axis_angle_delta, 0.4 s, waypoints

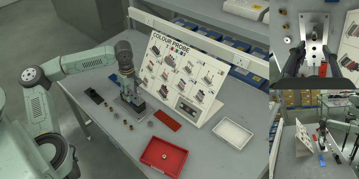R 657 157 85, 0 0 -100, 100 -2 0, 49. Base. Camera 267 -413 820, 41 56 -72, 73 -67 -11

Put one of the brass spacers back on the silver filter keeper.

position: -0.1 0.0 0.5; rotation: -0.95 -0.08 -0.32 0.1; gripper: 5.6
base: 0.0 0.0 0.0
